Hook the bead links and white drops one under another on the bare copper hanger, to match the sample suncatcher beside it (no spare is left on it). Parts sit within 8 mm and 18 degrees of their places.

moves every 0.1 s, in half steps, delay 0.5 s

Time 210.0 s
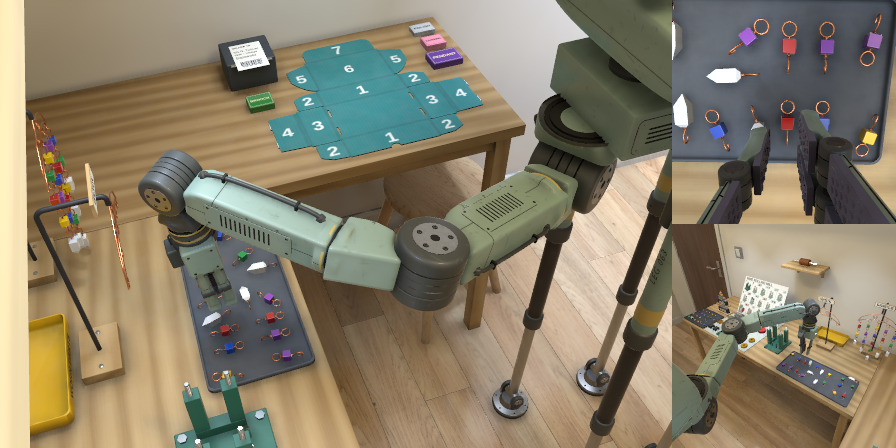C545 R440719432510599503532500405019e519672402

R500544500e503518494
R500544500e502516496
R500540500
R500536500
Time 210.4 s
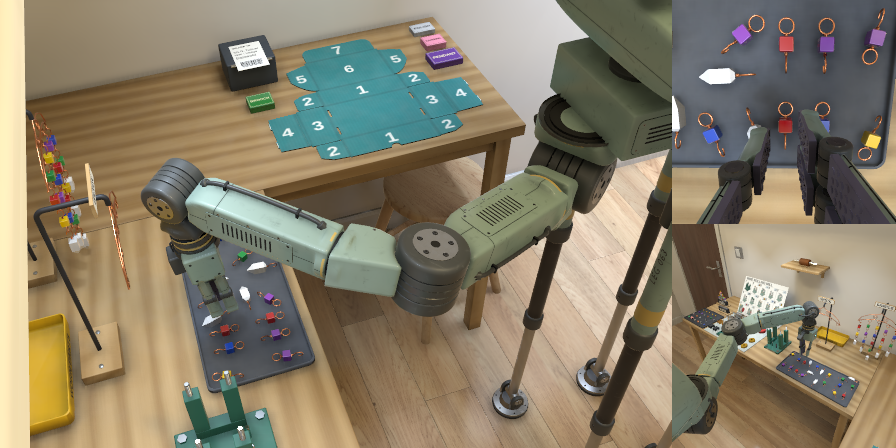C545 R441724431510599503531500405019e519675401

R500526500
R500514500
R500504500
hold
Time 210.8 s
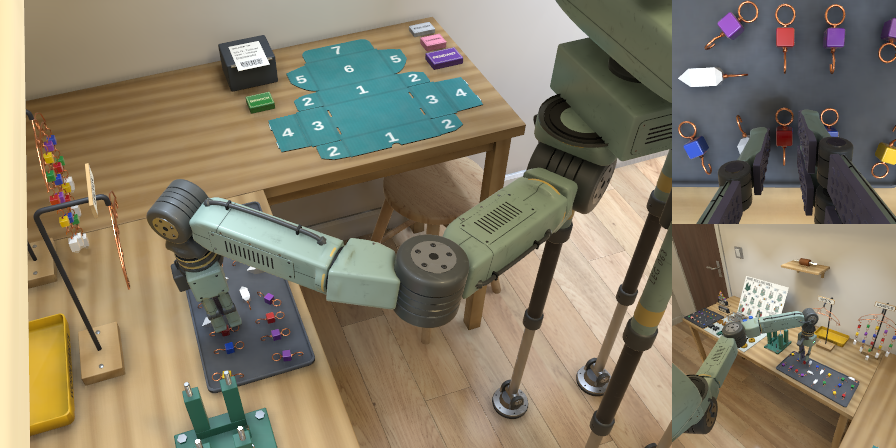C545 R440734431510599503531500405019e520680400

hold
R500500500500502500490
hold
hold
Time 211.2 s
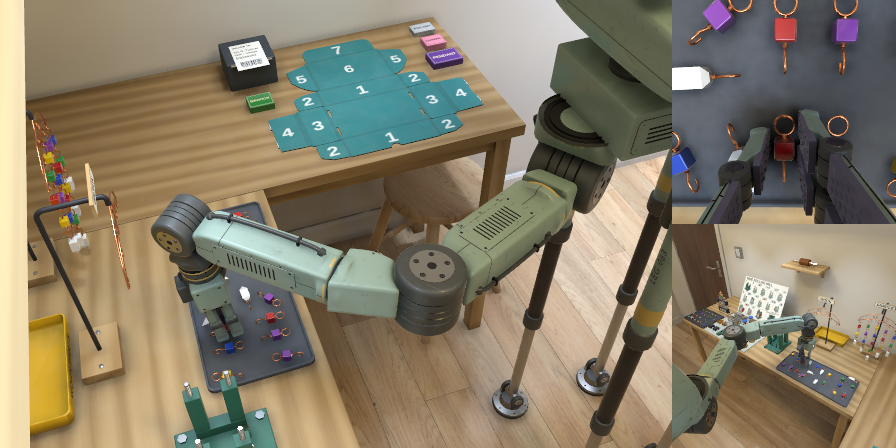C545 R440739431510599503531500405019e520682400

hold
hold
R500500500500500500496
R500500500500500500504
R500498500
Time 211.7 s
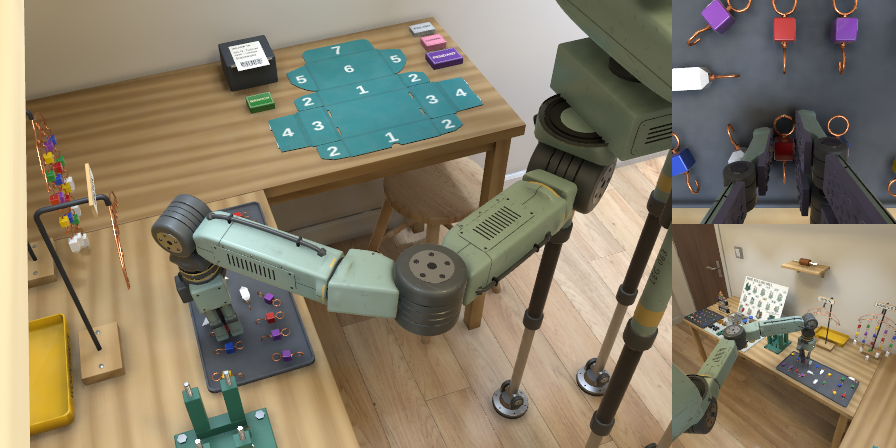C545 R440739431510599503530500405014e520682400

R500488500
R500476497
R497462494498500507500
R495450491495500518500e526468481
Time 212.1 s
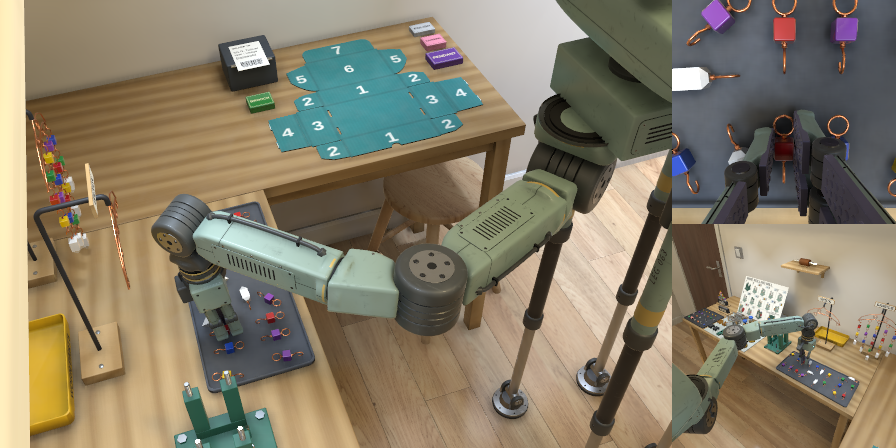C545 R440739431510599503530500405013e520682400

R492442483491498534500e546460465
R491438476484498550500
R489436474481500562500
R488436473480500569500
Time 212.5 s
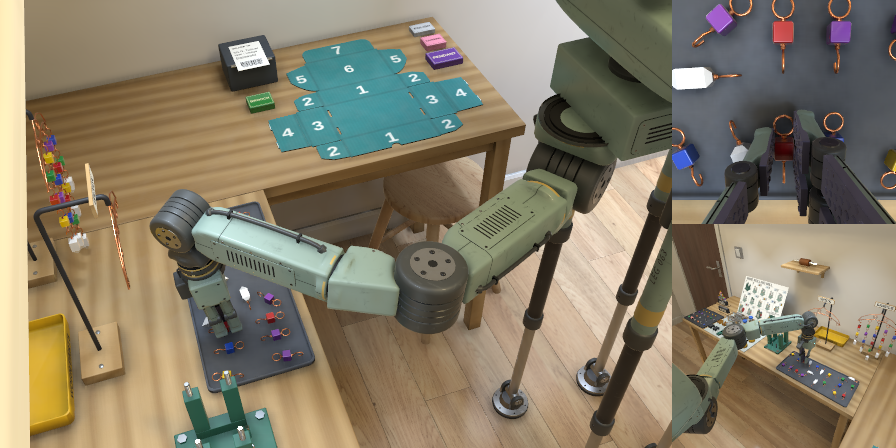C545 R440734431508600503530500405013e520680399

R487434471478500573500e588488453
R487436471477500571500e583496460
R484438471477502571500e575512465
R482440470478502573500e565536469
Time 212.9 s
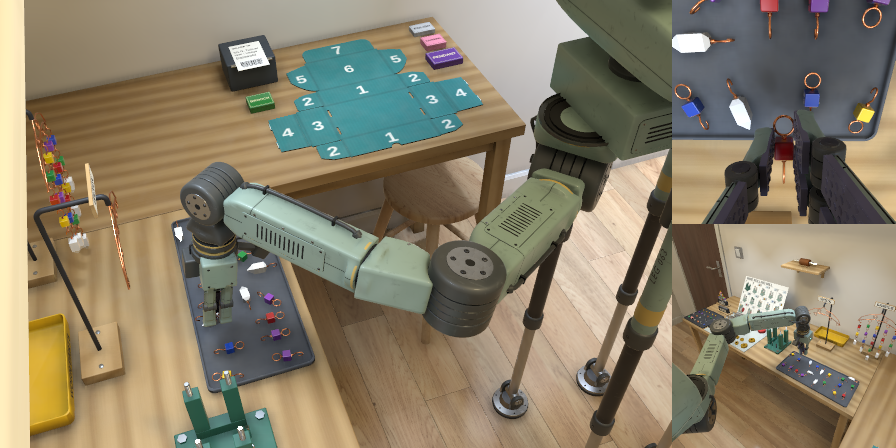C545 R439723427480598493531500405013e529674393

R482442470478500570500
R481444471480500569500
R480454475483500558500
R481470480486500543500
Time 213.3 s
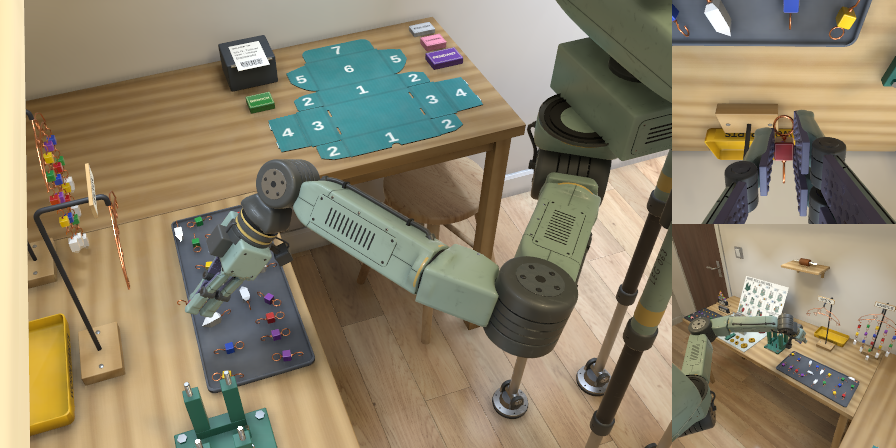C545 R436709421434572478531500405013e548671383

R483484485492498527500e501540499
R488494490495498513500e494518503
R489500494e491506503
Re497502500
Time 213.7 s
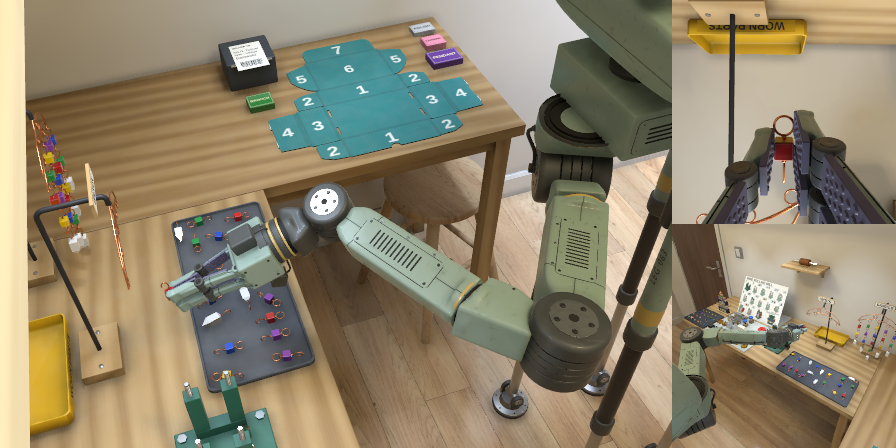C545 R432695414407523471530500405013e560686377

R496502498
hold
hold
hold
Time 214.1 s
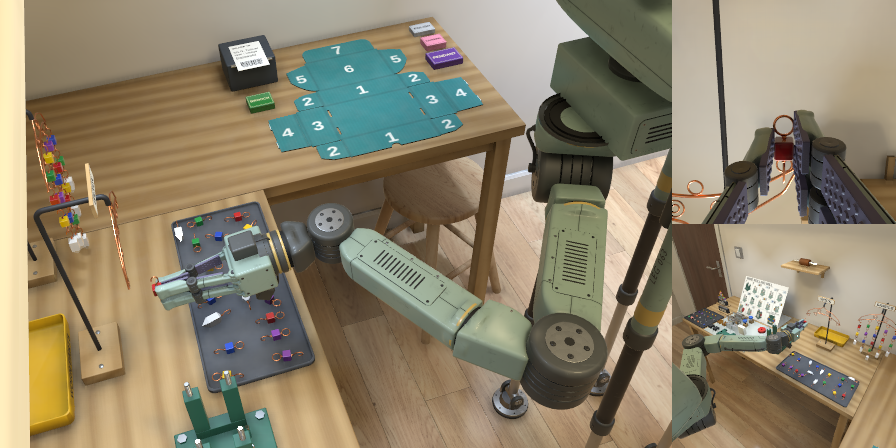C545 R429693412405510470531500405013e560692377

hold
R497498497
R493494496
R489492497501500501500
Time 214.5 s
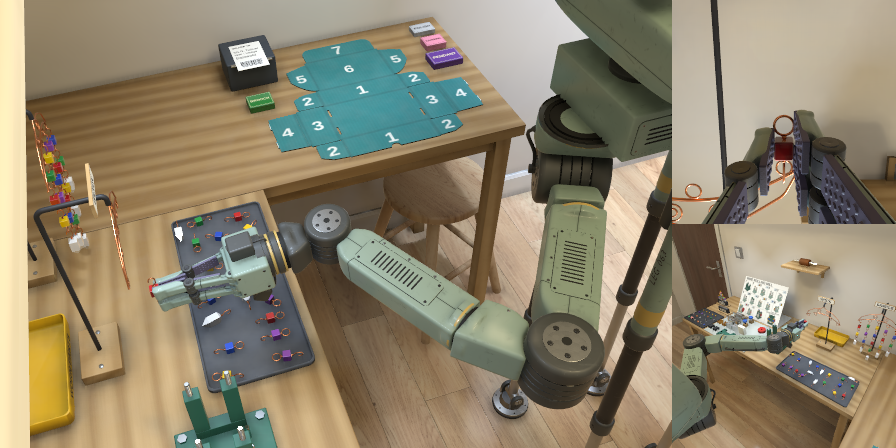C545 R429693412405511469531500405013e559692377

R486492497
R482494495
R482494495
R485496495
R487500495
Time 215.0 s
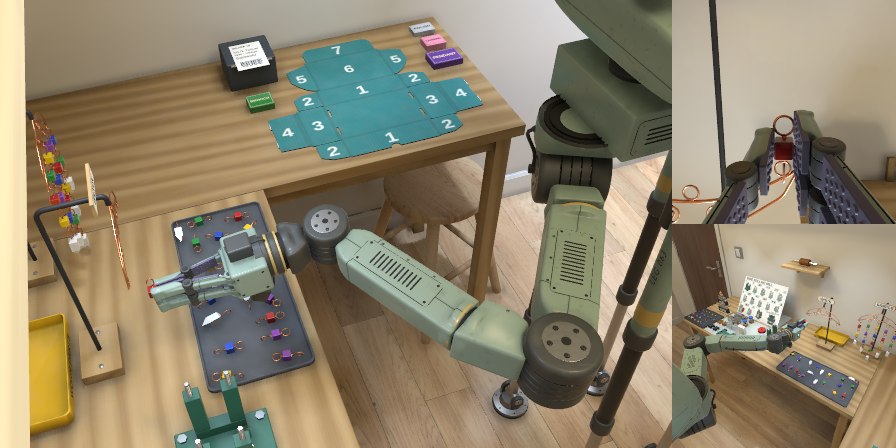C545 R428693411405511469531500405013e559692377

R490504495e492496500
R492506497
R494508500
R497512500
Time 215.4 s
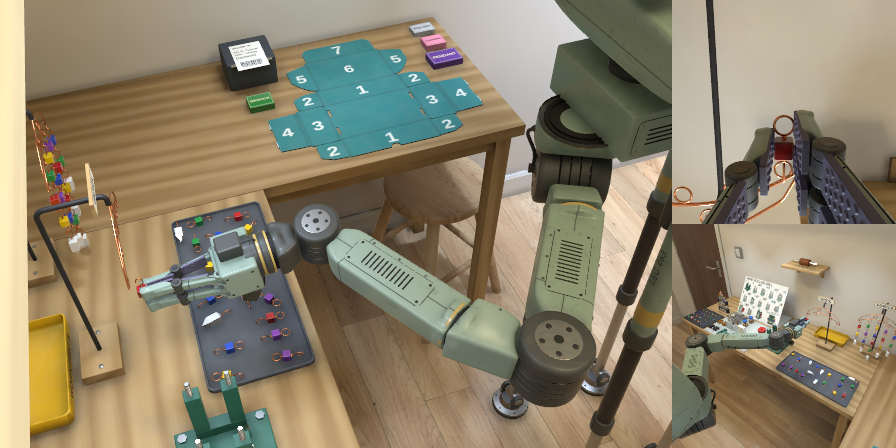C545 R424691410405510469531500405013e556692378

hold
hold
hold
R500500500500500500510
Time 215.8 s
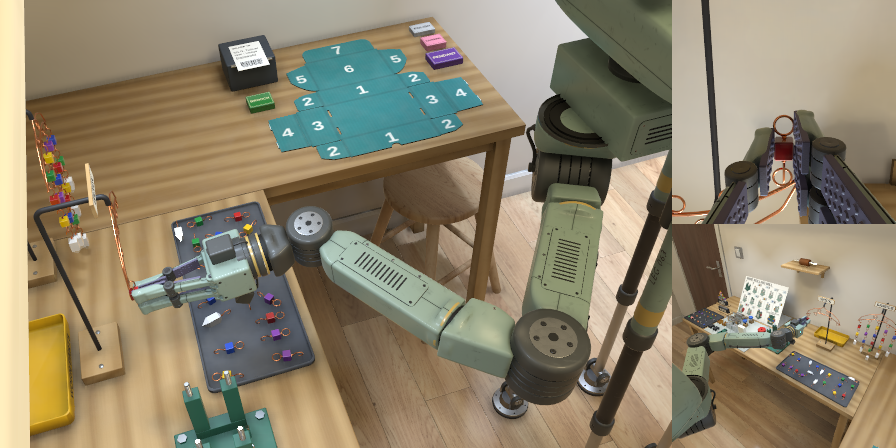C545 R422692410405510469531500405013e555691378

R500500500500500500506
hold
hold
hold
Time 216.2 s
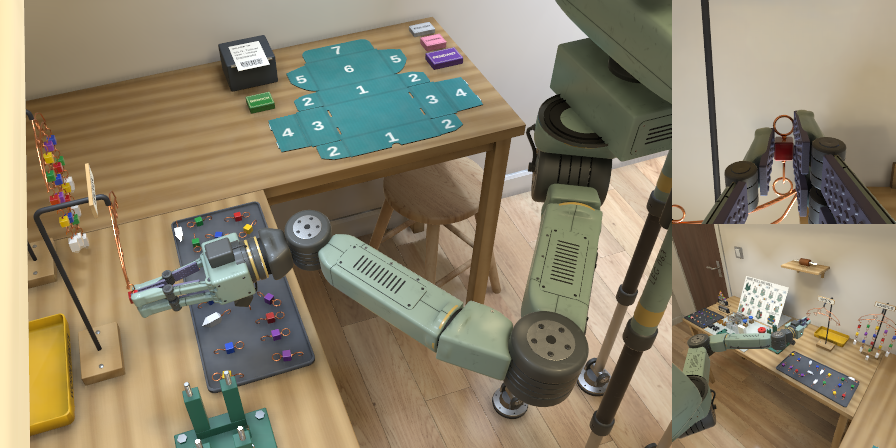C545 R422693409405510469531500405013e555692378

hold
R504500502
R513500505
R518502508
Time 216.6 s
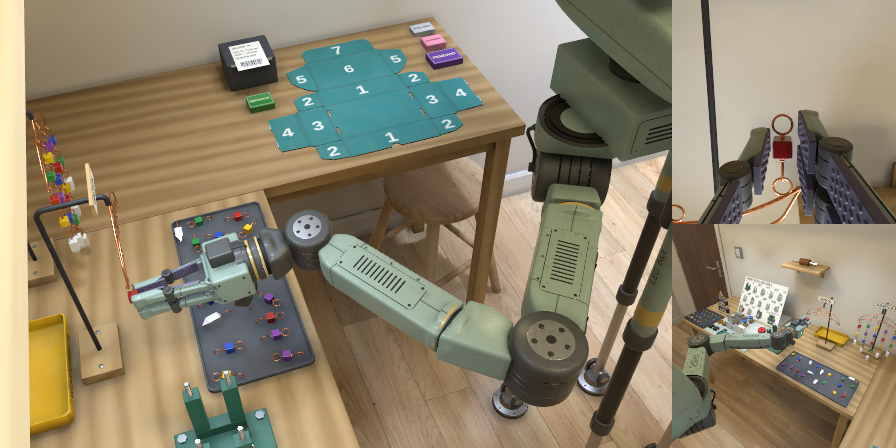C545 R422693409405510469531500405019e555692378

R518504510502498496500
R516508520505498487500
R513512537506500478500
R511522556507502463500
R506532574504502449500e444406528
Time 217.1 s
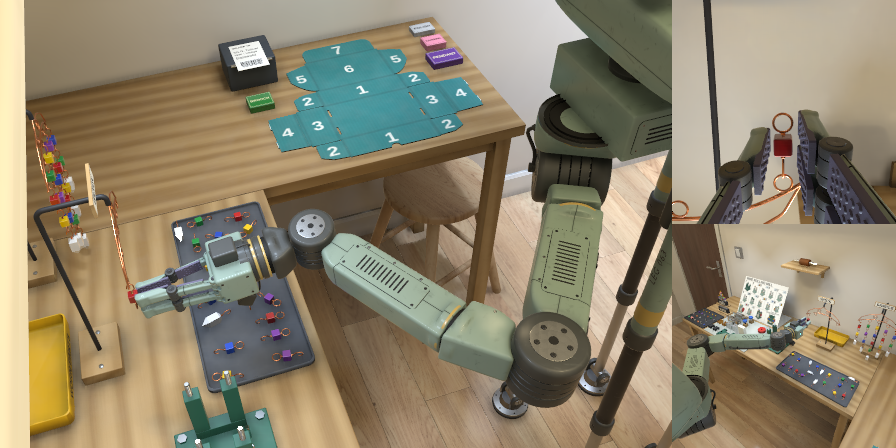C545 R423693410405510469531500405019e556693378

R499540583493506438500
R493542589478512427500
R490544592468524423500
R490544595464534421500
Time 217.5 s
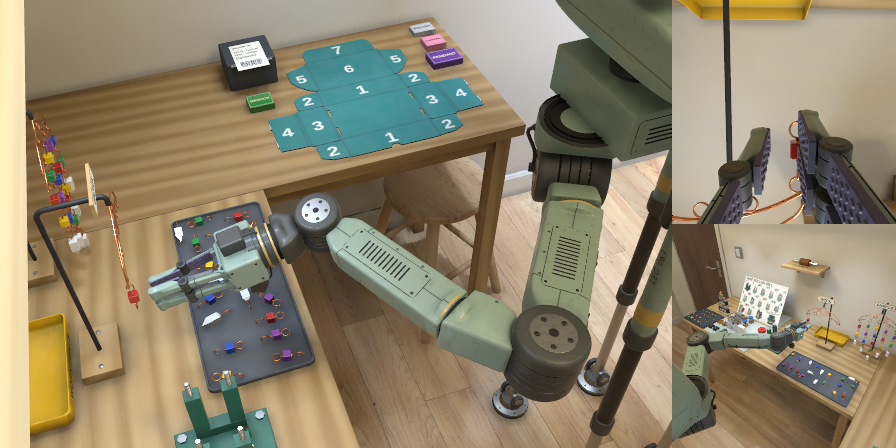C545 R427696416408523469531500405019e555689378

R489546593464544421500
R489548590468552423500
R489548590474558426500
R489548590482562429500e416518609
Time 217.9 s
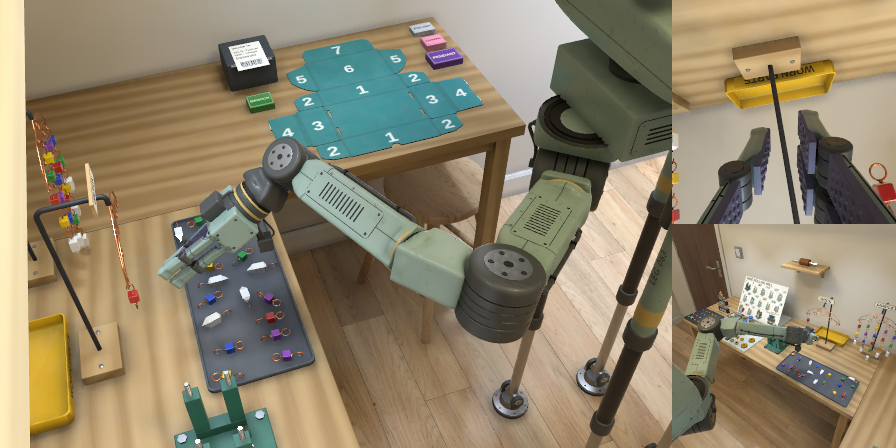C545 R426704434426560470520478405019e540670387

R489550590488566432500
R487550589495570436500
R489548579500566445500
R491544566503560456500
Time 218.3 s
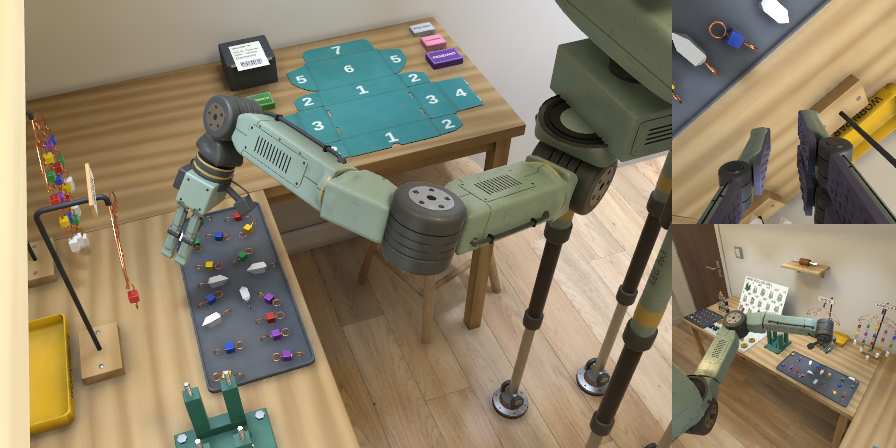C545 R423715456463589472462458417019e513662413

R493536548504544472500
R496528531503526486500
R497520517502512496500
R498514504
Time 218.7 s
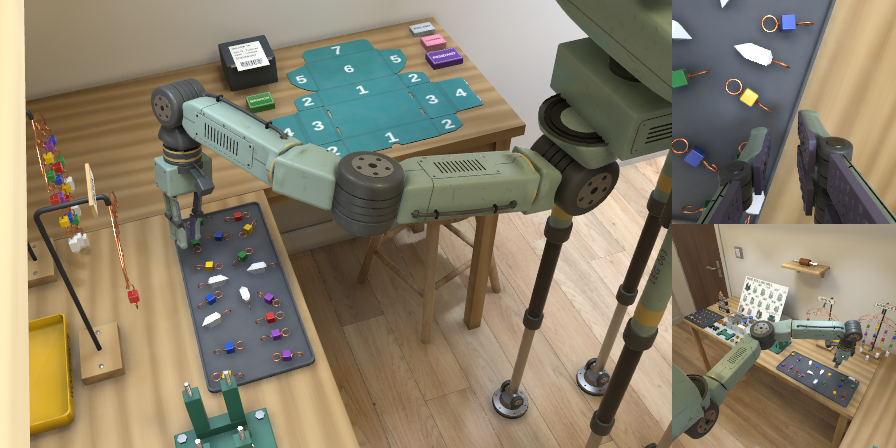C545 R420726475497598478414486451019e498671439

R499510501500502500500
R499506499
R500504500
hold
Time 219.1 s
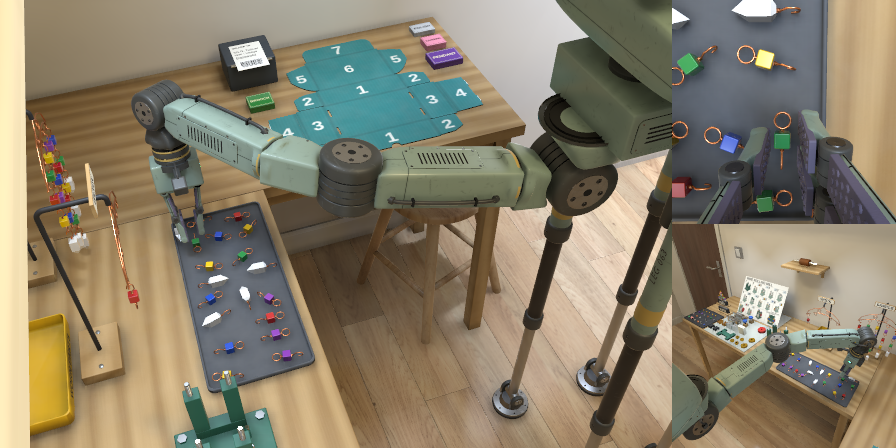C545 R419731482506598480404500471019e494676450

hold
hold
R500504500
R500512500e501498499
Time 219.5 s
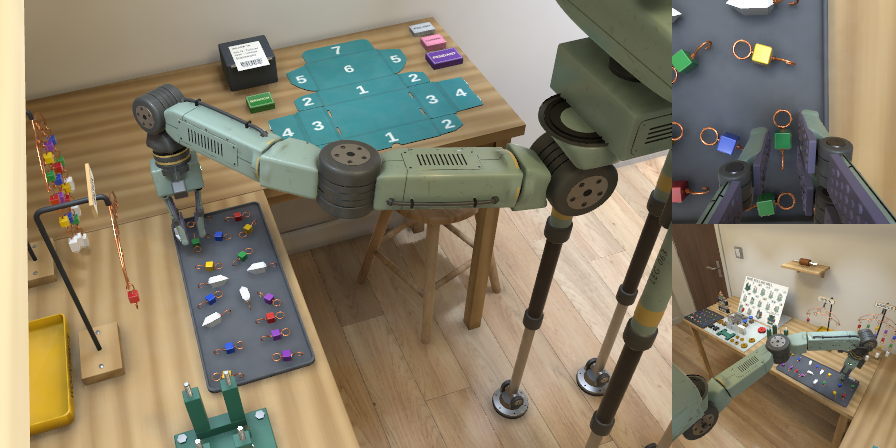C545 R419733482506598480404500472019e494677450

R501520499
R501522499501500501500
R501520499
R500514500
R500508500
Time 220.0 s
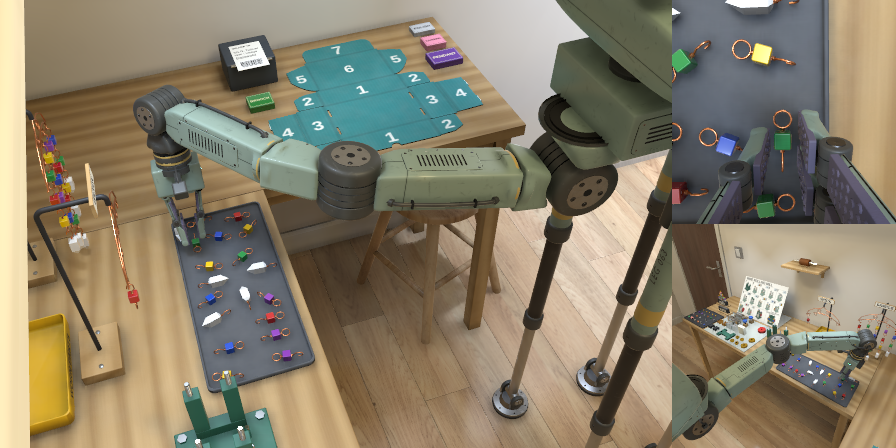C545 R419734482506598480404500472019e494677450

hold
hold
hold
R500500500500500500491
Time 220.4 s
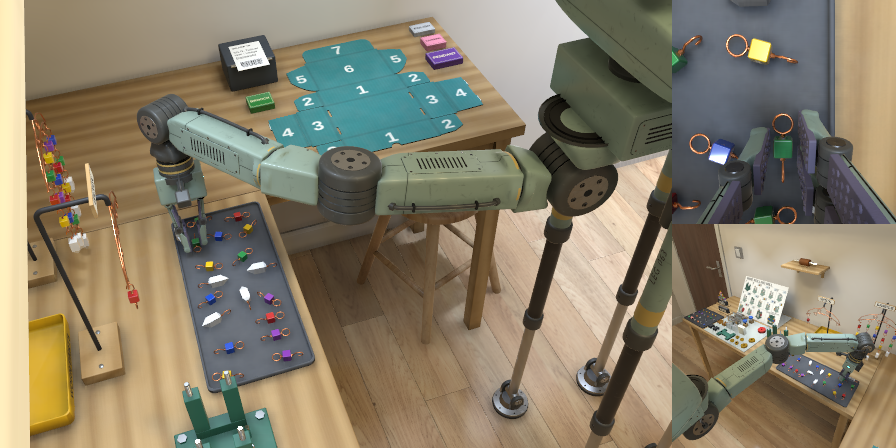C545 R420739482505598480404500472019e494678448

hold
hold
hold
R500500500500500500495
hold
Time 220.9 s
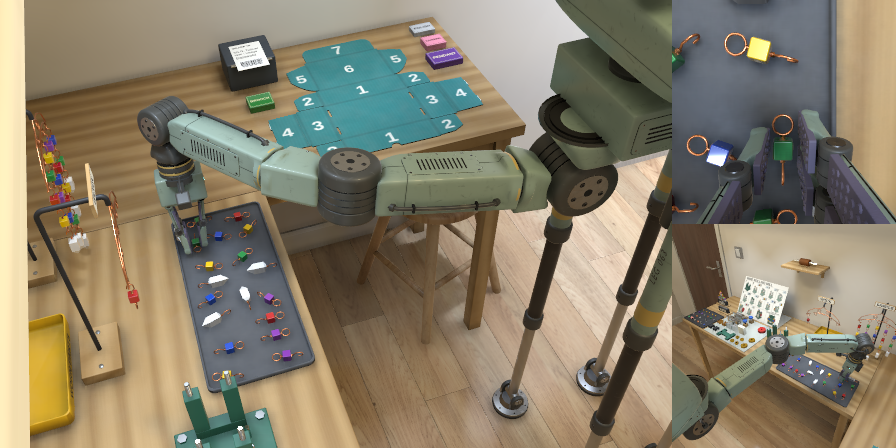C545 R419739482505598481404500472019e494679448

hold
R500498500
R500492500
R500482500
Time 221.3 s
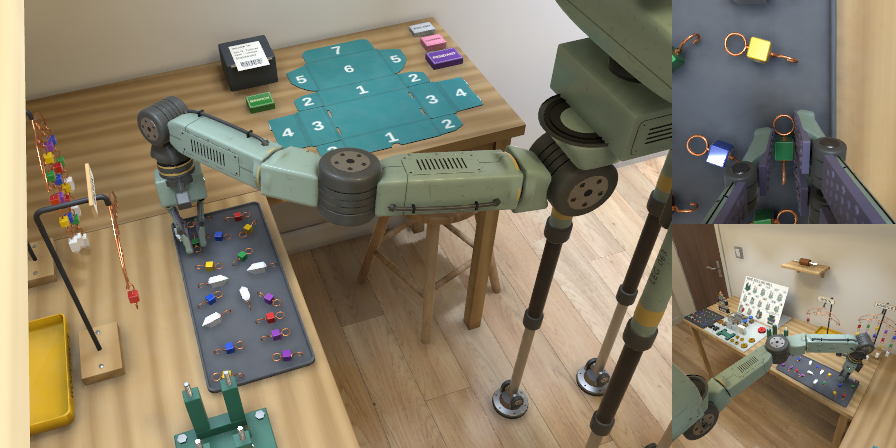C545 R419739482505598481404500472013e494679448

R500472494499494501500
R500466486497488506500
R502456470497472517500
R504446452496454531500e525456427
R506440437497438544500e540448405
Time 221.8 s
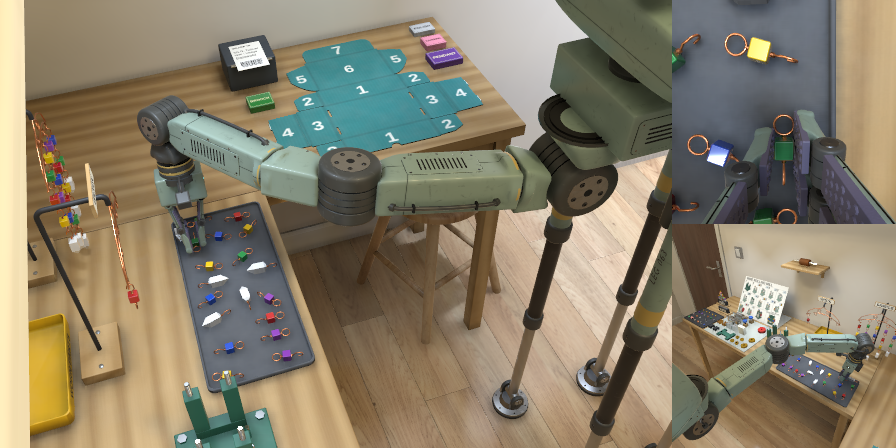C545 R419739482505598481404500472013e494679448

R508438427503430555500e551448394
R508436421509426563500e567450387
R510436417516428567500e577454392
R510438417523432571500
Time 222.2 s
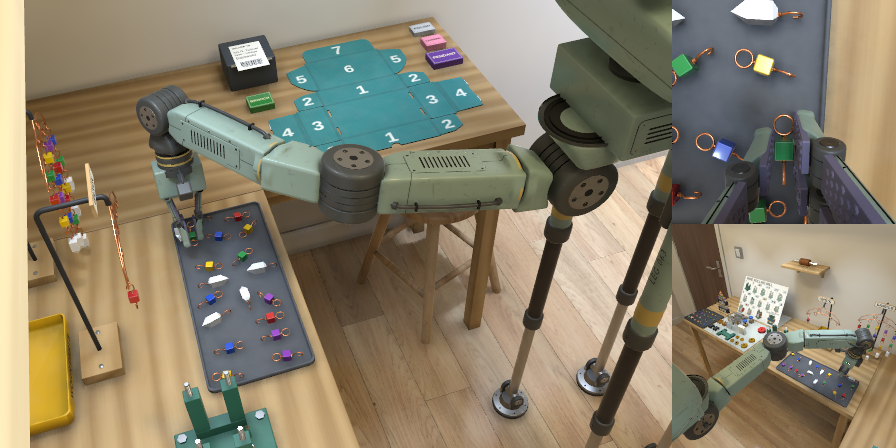C545 R420731479502598479408493462013e496675444

R510440417530438576500
R507440420535448575500
R508440418539454576500
R507444420536466576500
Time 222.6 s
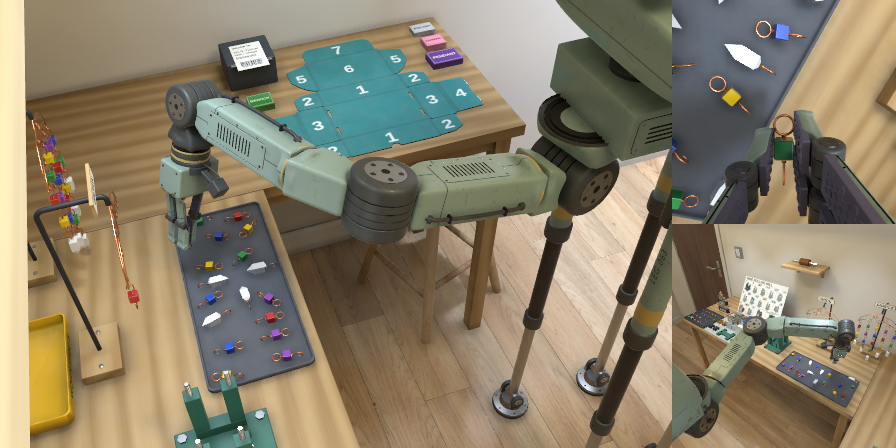C545 R421718464475593474445464424013e507664422

R505446421525480573500e586550428
R501448425512490565500e575550443
R498456436500496552500
R494470453493498537500
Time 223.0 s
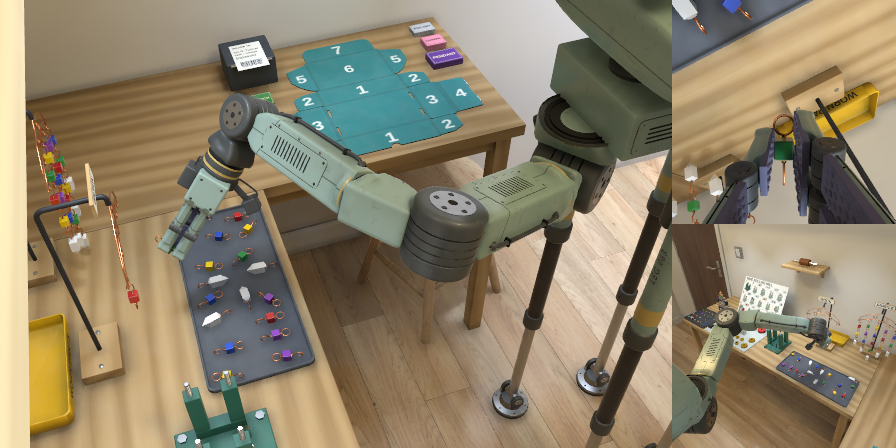C545 R423705446439574472506469405013e526659400

R492484469492500524500
R492494483494500511500
R492500491
R492500497
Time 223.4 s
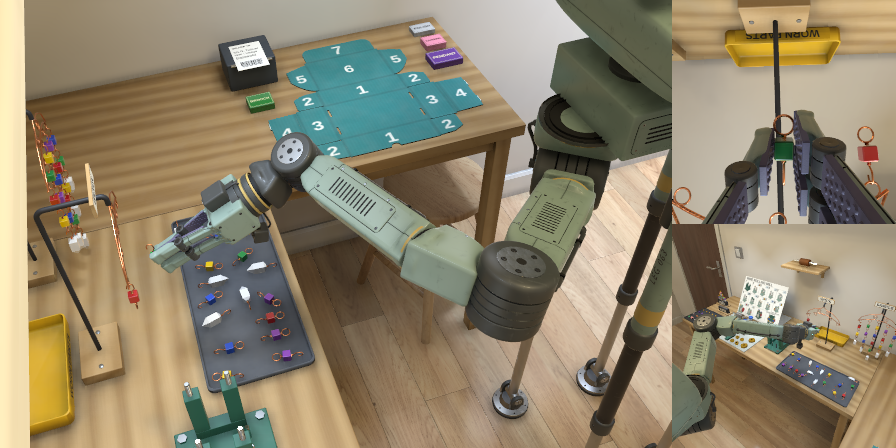C545 R425692429413540471531498405013e544669385

hold
hold
hold
R496496498
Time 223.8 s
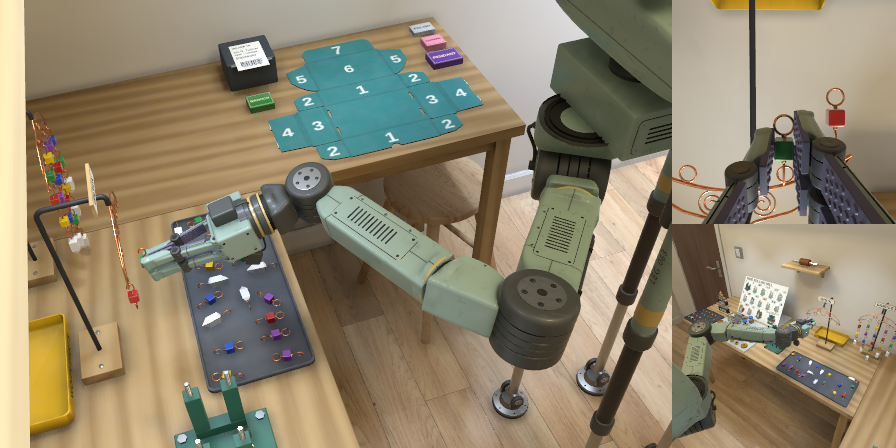C545 R424688422407521470531500405013e550676381

R492492497501500501500
R490492495
R487494495e491494505
R485496495e491492505
R486500497e493496504
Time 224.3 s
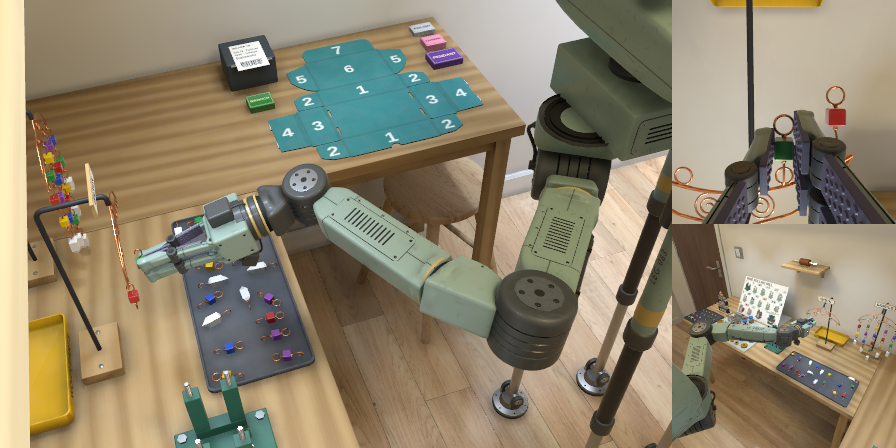C545 R423688421407521469531500405013e549676382

R490504495
R493506498
R496510498
R497510500
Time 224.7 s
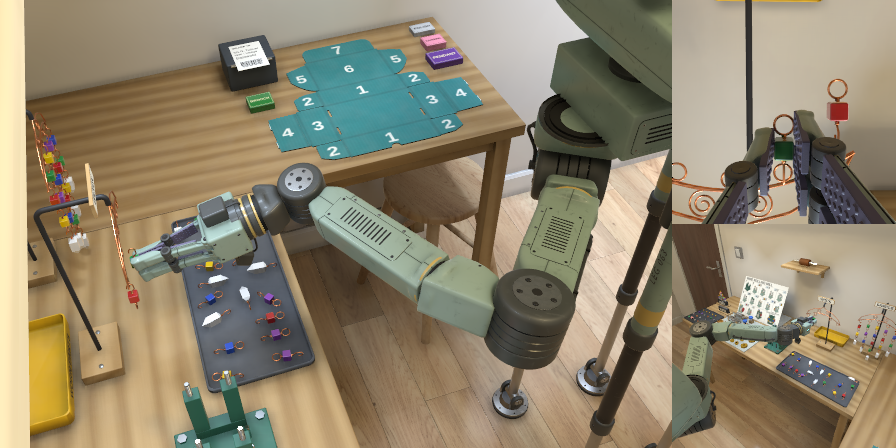C545 R421686420407521469531500405013e548675382

R499506499
hold
hold
R500500500500500500510
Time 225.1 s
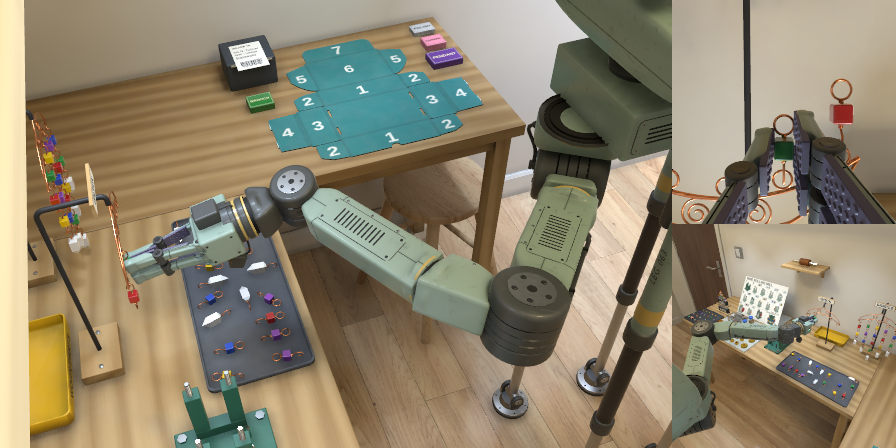C545 R418687420407521470531500405013e547675383

R500500500500500500506
hold
hold
hold
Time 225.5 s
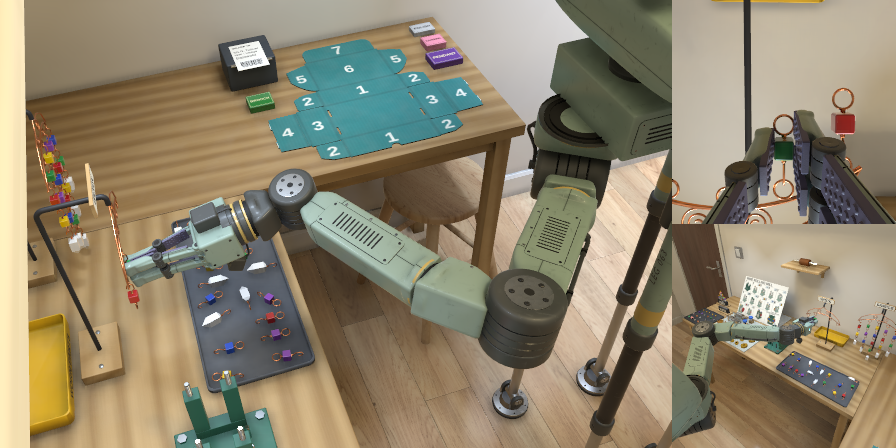C545 R418688419407521470531500405013e546676383

R503500500
R504500502
R513500505
R522502509500500497500
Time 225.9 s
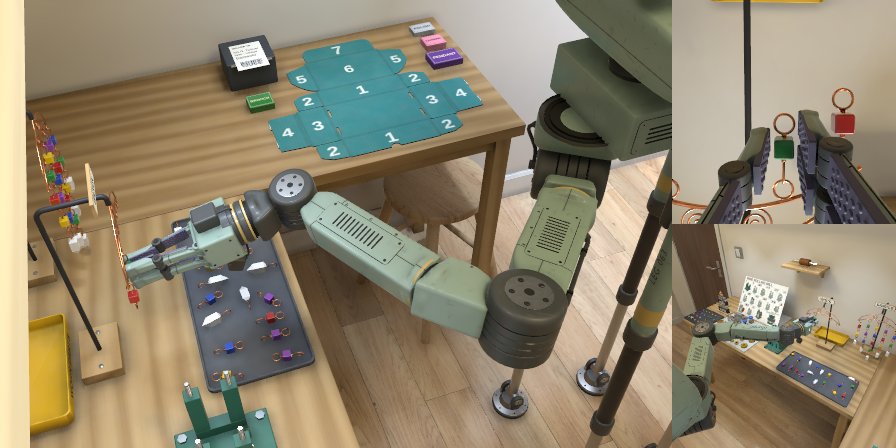C545 R418688419407521470531500405019e546676383

R526510519503500489500e503480503
R526520533508500476500e491466511
R523536550514500457500e472452523
R521550563519500441500e457444536
R515558571522500433500
